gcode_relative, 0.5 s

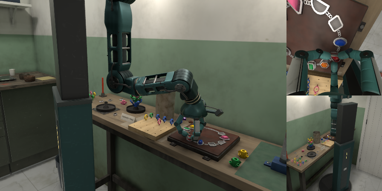R 291 -204 884, 0 0 -100, -99 -13 0, 23, tips 0 -19 135, 17 10 137, -17 10 137. Base. Camera -209 -783 1254, 43 86 -27, 90 -44 3

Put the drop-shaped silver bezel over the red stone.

G91 G1 X0.5 Y0.4 Z-4.4 A0.0 B0.0 C0.0 S25.4
M100 (thumb) 0.0 -2.7 0.4
M100 (index) 6.0 4.0 3.3
M100 (middle) -6.1 4.0 3.2
